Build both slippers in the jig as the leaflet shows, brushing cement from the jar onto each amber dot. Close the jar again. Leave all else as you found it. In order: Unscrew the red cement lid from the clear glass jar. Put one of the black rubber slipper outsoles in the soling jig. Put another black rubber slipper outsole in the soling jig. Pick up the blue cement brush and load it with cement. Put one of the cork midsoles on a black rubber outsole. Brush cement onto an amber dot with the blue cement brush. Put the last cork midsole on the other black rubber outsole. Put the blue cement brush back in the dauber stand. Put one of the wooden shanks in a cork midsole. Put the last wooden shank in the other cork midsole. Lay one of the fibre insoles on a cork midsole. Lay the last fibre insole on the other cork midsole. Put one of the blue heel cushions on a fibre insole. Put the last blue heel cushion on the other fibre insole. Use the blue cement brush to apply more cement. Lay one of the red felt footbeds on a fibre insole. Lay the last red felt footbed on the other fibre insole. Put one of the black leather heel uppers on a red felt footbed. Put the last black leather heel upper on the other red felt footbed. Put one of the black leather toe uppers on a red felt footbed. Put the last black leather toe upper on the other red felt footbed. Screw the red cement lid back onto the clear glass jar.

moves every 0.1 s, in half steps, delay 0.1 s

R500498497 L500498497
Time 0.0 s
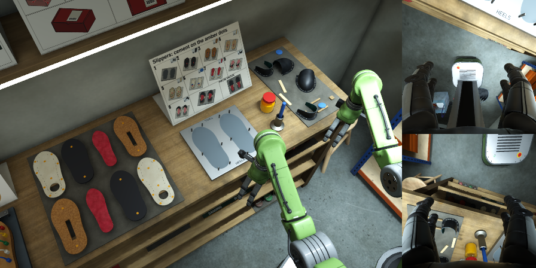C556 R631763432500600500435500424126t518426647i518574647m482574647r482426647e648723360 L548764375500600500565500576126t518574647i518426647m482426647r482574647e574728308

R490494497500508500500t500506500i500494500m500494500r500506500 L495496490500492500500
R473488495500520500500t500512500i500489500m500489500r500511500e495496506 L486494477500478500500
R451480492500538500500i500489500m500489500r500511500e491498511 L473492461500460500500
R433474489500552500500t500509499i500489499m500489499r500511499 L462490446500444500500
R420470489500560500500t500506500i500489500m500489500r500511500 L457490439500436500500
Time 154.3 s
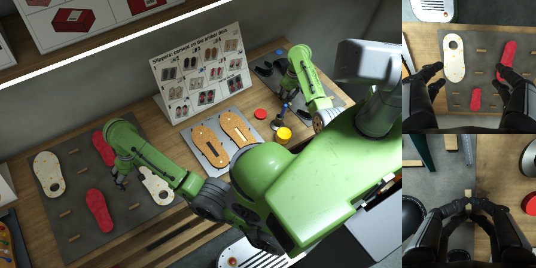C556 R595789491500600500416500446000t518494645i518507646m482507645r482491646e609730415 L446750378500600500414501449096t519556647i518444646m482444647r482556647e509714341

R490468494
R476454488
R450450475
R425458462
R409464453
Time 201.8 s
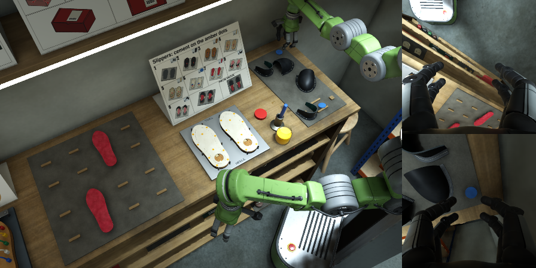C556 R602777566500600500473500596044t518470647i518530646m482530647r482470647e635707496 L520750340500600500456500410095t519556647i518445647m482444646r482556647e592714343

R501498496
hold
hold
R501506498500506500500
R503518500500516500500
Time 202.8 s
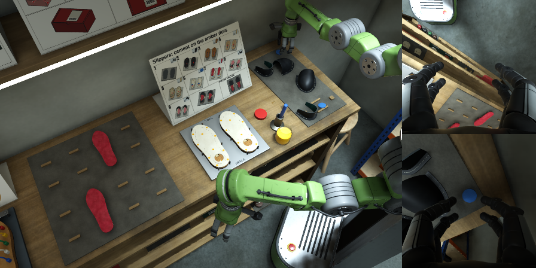C556 R602787566500600499499501600044t518470647i518530646m482530647r482470647e635708498 L520750340500600500456500410095t519556647i518445647m482444646r482556647e592714343

R501518498
R500508497
hold
hold
hold
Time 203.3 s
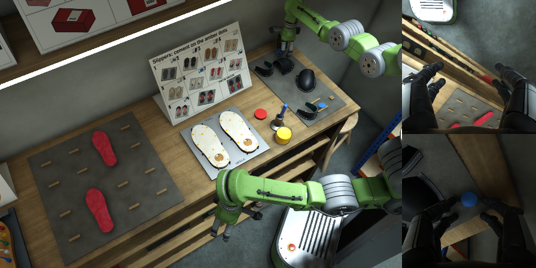C556 R602790566500600500500500600044t518470647i518530646m482530647r482470647e635709498 L520750340500600500456500410095t519556647i518445647m482444646r482556647e592714343

Rt500505500i500495500m500494500r500505500
Re499516502
Rt500505500r500505500e498512499
R503498497t500505500i500495500m500494500r500505500
Rt500505500i500495500m500494500r500505500
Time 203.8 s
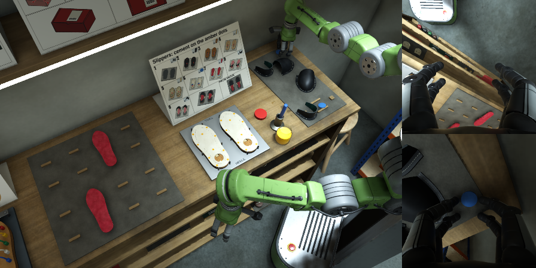C556 R602790566500600500500500600033t518476647i518525646m482524647r482475647e635711498 L520750340500600500456500410095t519556647i518445647m482444646r482556647e592714343

Rt500505500m500494500r500505500
Rt500505500i500495500m500494500r500505500
Rt500505500i500496500m500494500r500505500
Rt500505500i500496500m500494500r500505500
Rt500505500i500495500m500494500r500505500
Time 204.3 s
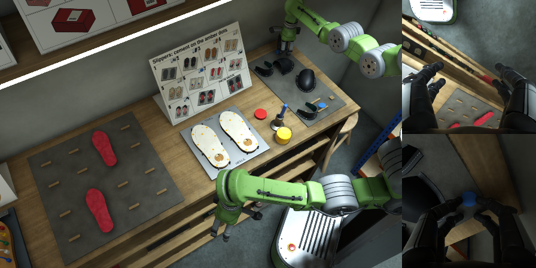C556 R602790566500600500500500600021t518483647i518520647m482515647r482483647e635711498 L520750340500600500456500410095t519556647i518445647m482444646r482556647e592714343

Rt500506500i500495500m500494500r500505500
Rt500506500i500495500m500494500r500505500
Rt500506500i500499500m500494500r500505500
Rt500501499i500499499m500494499r500505500
Rr500505500
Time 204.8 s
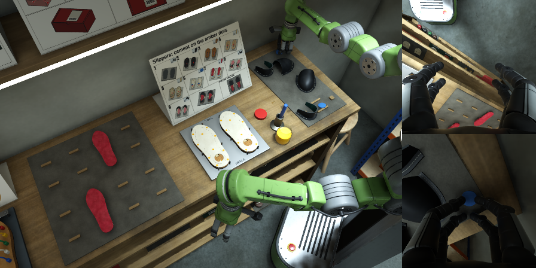C556 R602790566500600500500500600015t518487648i518519648m482507647r482490647e635711498 L520750340500600500456501410095t519556647i518445647m482444646r482556647e592714343

Rr500505500
Rt500502499i500498499r500501499
Rt500506498i500493498m500494497r500506497
Rt500510497i500488496m500489495r500510495
Rt500511496i500485495m500487494r500513494
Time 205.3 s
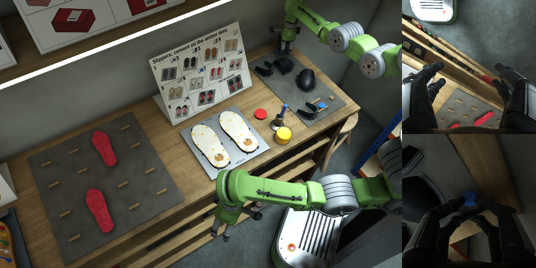C556 R602790566500600500500500600015t518487647i518518647m482504646r482492646e635711498 L520750340500600500456501410095t519556647i518445647m482444646r482556647e592714343

hold
R501498498m500488494
hold
R501496498
R501494498
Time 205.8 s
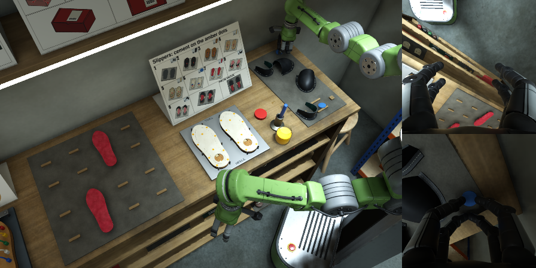C556 R602790566500600500500500600015t518487647i518519647m482504646r482493646e635711498 L520750340500600500456500410095t519556647i518445647m482444646r482556647e592714343

hold
R503492497
R503488497
R499470492500494500500
R496446483500486500500
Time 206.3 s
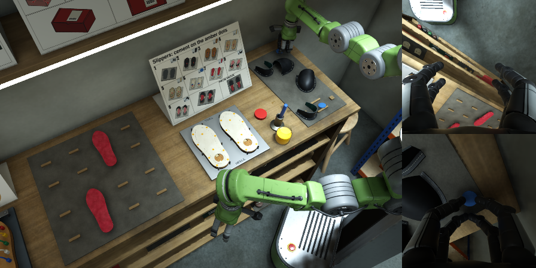C556 R602787566500600500498500600015t518487647i518519647m482504646r482493646e635711497 L520750340500600500456500410095t519556647i518445647m482444646r482556647e592714343

R488432468500470500500e499502473
R481436449498452499500
R477448435498440499500
R476462432498436499500
R475472431498434499500
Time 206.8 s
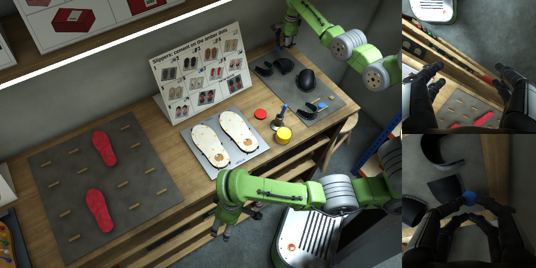C556 R597772554500600501457499590015t518487647i518519647m482504646r482493646e636713486 L520750340500600500456500410095t519556647i518445647m482444646r482556647e592714343

R475476434498434499500
R475480434498434499500
R475484434497434500500
R475488431496434499500
R474488432498436499500
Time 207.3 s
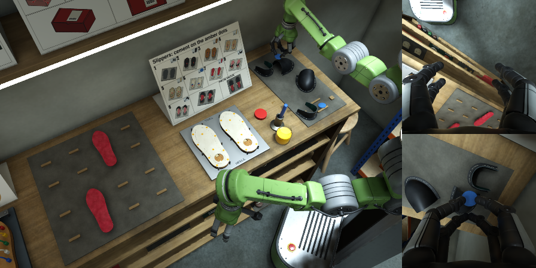C556 R591767536500600500414500551015t518487647i518519647m482504646r482493646e636717474 L520750340500600500456500410095t519556647i518445647m482444646r482556647e592714343

R475490434498436499500e496516465
R475492434497434500500e496518468
R475494434497434500500
R475494434498434499500
R476496432498436499500
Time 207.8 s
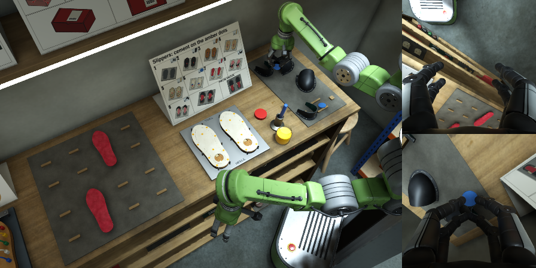C556 R584766519500600501400500494015t518487647i518519647m482504646r482493646e636721465 L520750340500600500456500410095t519556647i518445647m482444646r482556647e592714343

R476498432498436499500
R477500435497436500500
R477502435497436500500
R475504437498436499500
R475504437500436500500
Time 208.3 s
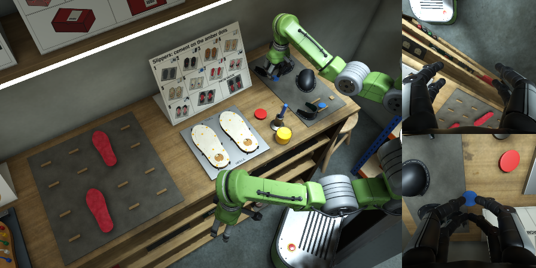C556 R577766502501600500420501440015t518487647i518519647m482504646r482493646e636724457 L520750340500600500456501410095t519556647i518445647m482444646r482556647e592714343

R478508439499438502500
R480512441497442500500e502504476
R485514453498456499500e500500482
R489514470500472500500
R496514483499486502500
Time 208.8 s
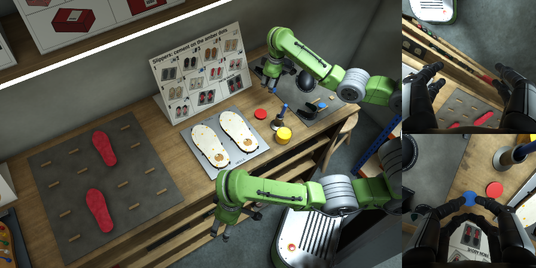C556 R572769489501600500455501411015t518487647i518519647m482504646r482493646e636726451 L520750340500600501456501410095t519556647i518445647m482444646r482556647e592714343

R500504494499494502500
R503500500
hold
hold
hold
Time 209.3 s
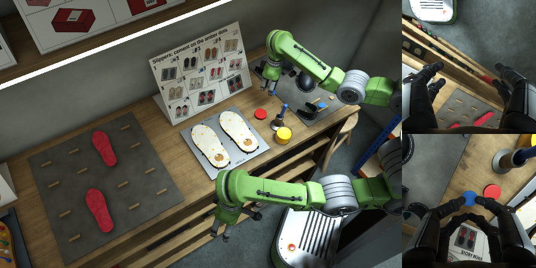C556 R572770488500600500457500410015t518487647i518519647m482504646r482493646e636727451 L520750340500600500456501410095t519556647i518445647m482444646r482556647e592714343

hold
R503500503
hold
hold
hold
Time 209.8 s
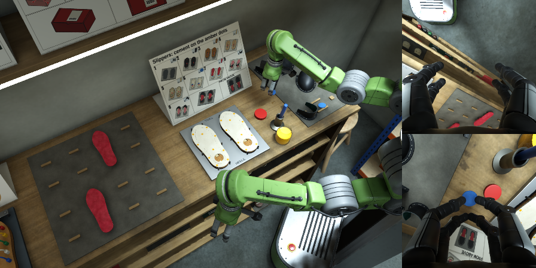C556 R572770489500600500457500410015t518487647i518519647m482504646r482493646e636727451 L520750340500600500456501410095t519556647i518445647m482444646r482556647e592714343

B500502499
B501506496
B502513492
B503520487
B504528482
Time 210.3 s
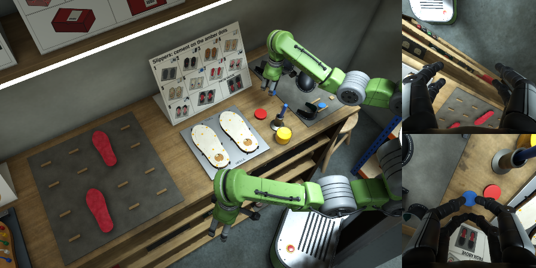C556 R572770488500600499455499410015t518487647i518519647m482504646r482493646e636727449 L518750340500600500455500411095t519556647i518445647m482444646r482556647e590714342

B505534478
B506540474
B507545471
B508551467
B509555464
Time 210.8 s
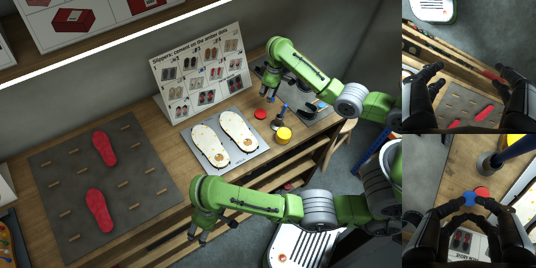C556 R570770477500600500446500416015t518487647i518519647m482504646r482493646e629727432 L500750335500600500446500416095t519556647i518445647m482444646r482556647e572714330

B510559461
B511562460
B511564459
B511566457
B511567456
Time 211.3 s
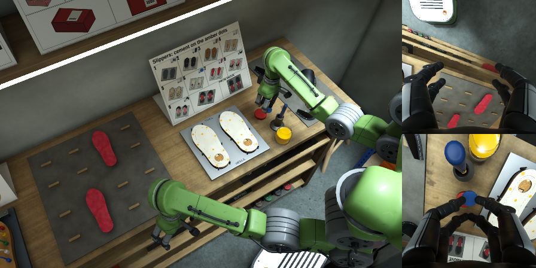C556 R565770463500600500434500425015t518487647i518519647m482504646r482493646e616727410 L475750333500600500434501425095t519556647i518445647m482444646r482556647e545714318

B511567456
B511566457
B511565458
B511563460
R502500501 B510560461
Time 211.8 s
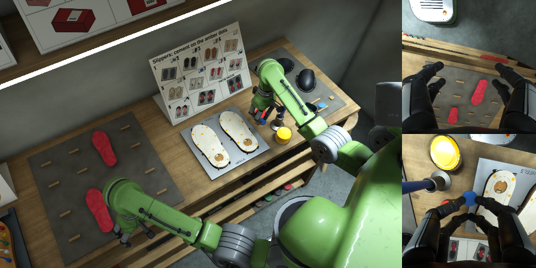C556 R557770449500600500423500436015t518487647i518519647m482504646r482493646e600727388 L448750335501600500423501436095t519556647i518445647m482444646r482556647e515714309

B509556463
B508552466
B508547470
B507542473
B505536477
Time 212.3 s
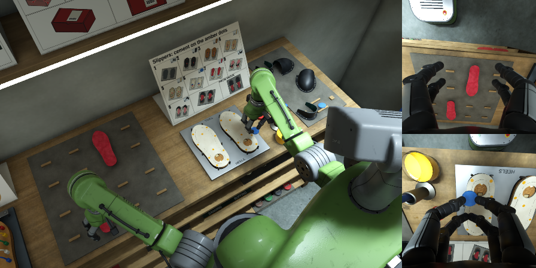C556 R550770440500600500416500445015t518487647i518519647m482504646r482493646e585727374 L428750339501600500416501446095t519556647i518445647m482444646r482556647e492714305

B504529481
B503522485
B502515490
B501508495
hold
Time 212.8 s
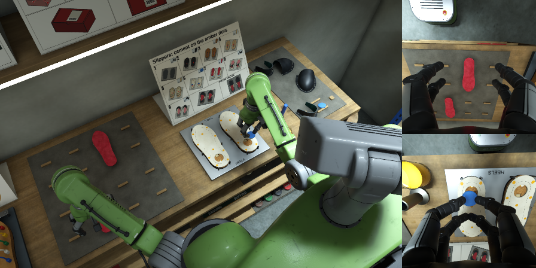C556 R547770436500600500414500450015t518487647i518519647m482504646r482493646e579727369 L420750342501600500413501450095t519556647i518445647m482444646r482556647e483714304

hold
hold
hold
hold
R495512496
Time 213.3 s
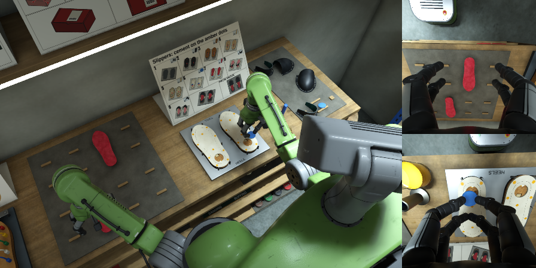C556 R547770436500600500414500450015t518487647i518519647m482504646r482493646e579727369 L421750342501600500413501450095t519556647i518445647m482444646r482556647e482714304

R493528496
R490538497
R491538498
R495530496
R500520497
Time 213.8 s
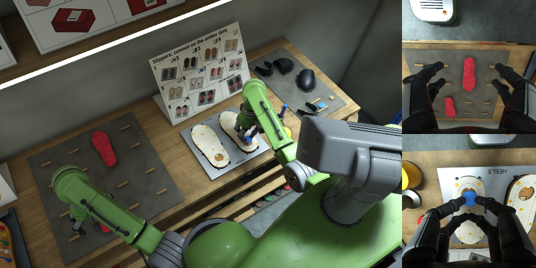C556 R545778436500600499414500450015t518487647i518519647m482504646r482493646e579730369 L421750342501600500413501450095t519556647i518445647m482444646r482556647e482714304

hold
R501502498502500501500
hold
hold
hold
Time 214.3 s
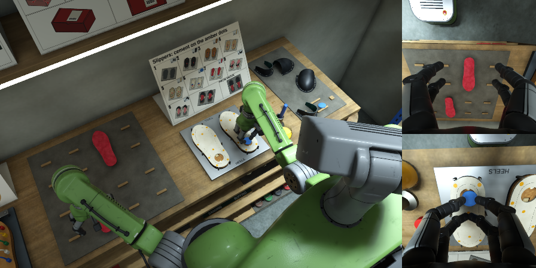C556 R545780436500600500414500450015t518487647i518519647m482504646r482493646e579732368 L421750342501600500413501450095t519556647i518445647m482444646r482556647e482714304

R503500500
R506504502
R506506502
R504508501
R503510500
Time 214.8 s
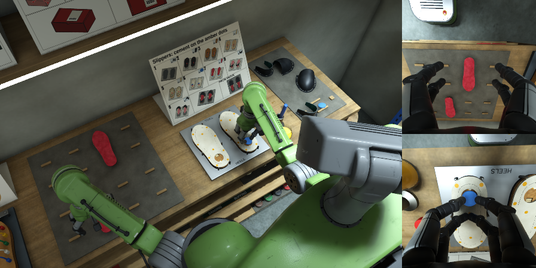C556 R545781436500600500414500449015t518487647i518519647m482504646r482493646e579733368 L421750342501600500413501450095t519556647i518445647m482444646r482556647e482714304

R501508498
R501506498
R501504498
R503504497
R501504498
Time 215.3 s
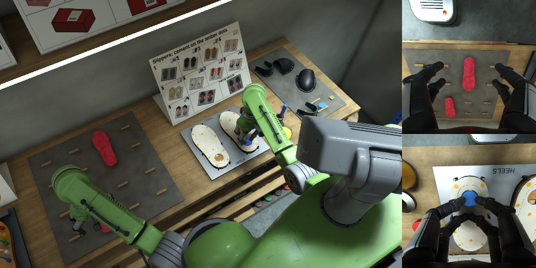C556 R545783436500600500414500449015t518487647i518519647m482504646r482493646e579733368 L421750342501600500413501450095t519556647i518445647m482444646r482556647e482714304

R501506498
R501504498
R501504498
R501506498
R501508498
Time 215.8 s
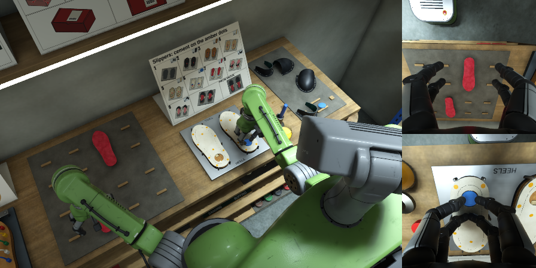C556 R545784436500600500414500450015t518487647i518519647m482504646r482493646e579734368 L421750342501600500413501450095t519556647i518445647m482444646r482556647e482714304

R501500498500500500500
hold
hold
hold
hold
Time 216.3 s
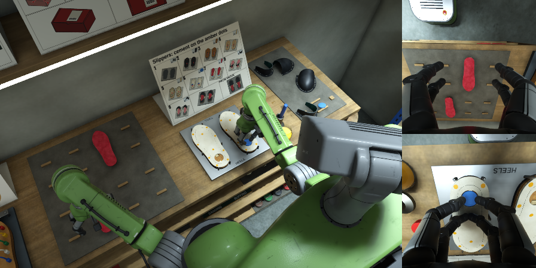C556 R545784436500600500414500450015t518487647i518519647m482504646r482493646e579734368 L421750342501600500413501450095t519556647i518445647m482444646r482556647e482714305

hold
Ri500484494
Rt500507496i500488495m500493496r500507496
Rt500496499i500499498m500509500r500493500
Rt500485500i500509499m500522501r500481501
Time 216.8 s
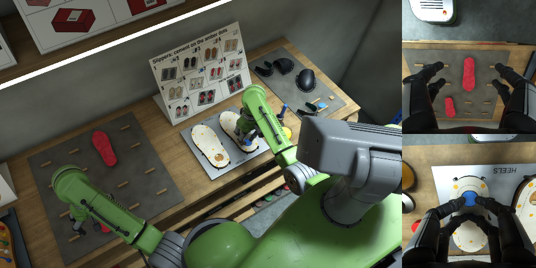C556 R545784436500600500414500450016t518487646i518518647m482505645r482492645e579734368 L421750342501600500413501450095t519556647i518445647m482444646r482556647e482714304

Rt500483500i500512500m500525501r500478501
Rt500481501i500512501m500520501r500479501
Rt500490500m500513500r500484500
Ri500502500m500506500r500488500
Rm500502500
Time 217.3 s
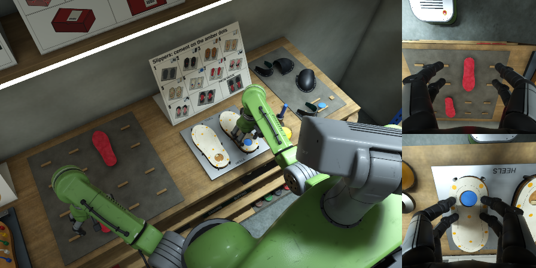C556 R545784436500600500414500450046t518468646i518530647m482530646r482469646e579734368 L421750342501600500413501450095t519556647i518445647m482444646r482556647e482714304

R503494500i500497500m500497500r500499501
R504484498t500505499i500492498m500491498r500509499
R511464496500504500500t500509499i500487497m500486497r500516498
R521446491500510500500t500500501i500503500m500502500r500500501
R547442485500524500500t500499501i500506501r500498501
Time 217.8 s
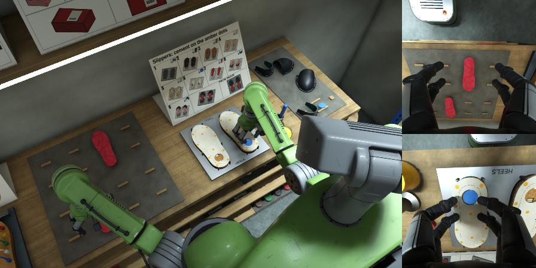C556 R547779436500600501413500451032t518473646i518521645m482522645r482475645e580732368 L421750342501600500413501450095t519556647i518445647m482444646r482556647e482714304

R576444479498538499500t500497501i500509502
R596454477498550499500m500504501
R603464478498556499500r500499500
R608472485498560499500
R610476492498562499500
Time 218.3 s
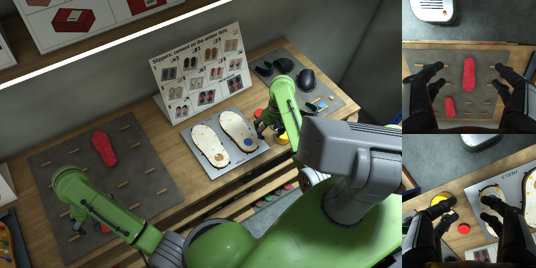C556 R571766431500600501400500494043t518470647i518530647m482530647r482470646e589725359 L421750342501600500413501450095t519556647i518445647m482444646r482556647e482714305

R609480502498566499500e524486494
R608484509498568499500e520494507
R603488518501566498500e520496520
R601492526500566497500
R595494537500568497500
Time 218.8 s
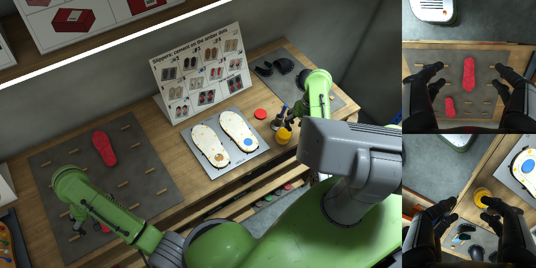C556 R598763434500600500414500552043t518470647i518530647m482530647r482470646e595722361 L421750342501600500413501450095t519556647i518445647m482444646r482556647e482714305

R590494546501568498500
R586498556501566498500
R581502565501566498500
R576504574501566498500
R570506581503566497500
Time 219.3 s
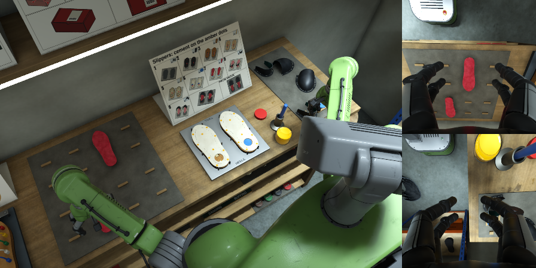C556 R620763450500600498460502592044t518470647i518530647m482530647r482470646e603716378 L421750342501600500413501450095t519556647i518445647m482444646r482556647e482714305

R565508587504564498500
R559512593504562498500
R551520594504558498500
R545528594504554498500
R532534573505540497500
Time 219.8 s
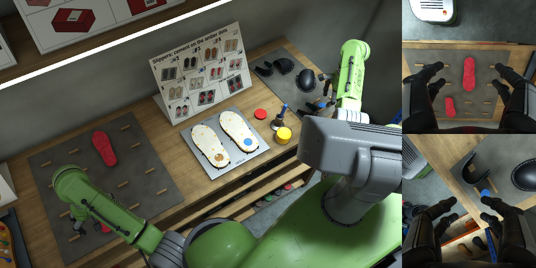C556 R635768474499600498514503599044t518470647i518530647m482530647r482470646e613706402 L421750342500600500413501450095t519556647i518445647m482444646r482556647e482714304

R517536544505524497500
R506532518
R500520506504502498500
R498512499e497520500 Le499498502
R498506499
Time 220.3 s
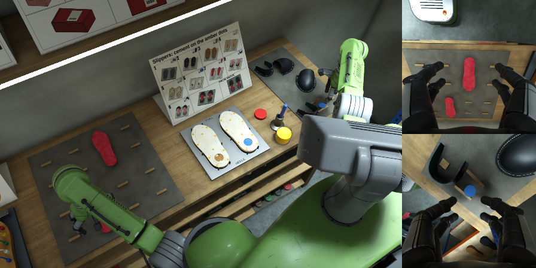C556 R638775480500600499525501597044t518470647i518530647m482530647r482470646e615705407 L421750342500600500413501450095t519556647i518445647m482444646r482556647e483714304

R498504499
hold
hold
hold
hold
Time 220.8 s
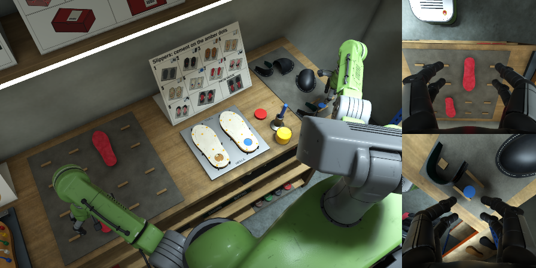C556 R638776481500600500525500597044t518470647i518530647m482530647r482470646e615706407 L421750342500600500413500450095t519556647i518445647m482444646r482556647e483714304

hold
hold
R497496495
hold
hold
